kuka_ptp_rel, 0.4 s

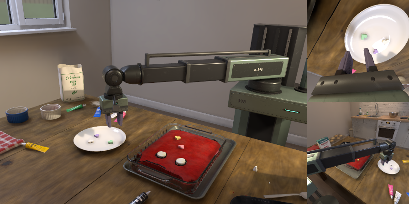R joints 38 157 157 0 -90 -93, 611 -439 81, 0 1 -100, 82 -57 -1, 33. Torso joints 554. Camera 1282 133 495, -80 -48 -35, -52 85 3

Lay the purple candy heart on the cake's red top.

PTP_REL {A1 2.67, A2 26.9, A3 26.9, A4 -0.01, A5 0.01, A6 -2.67}
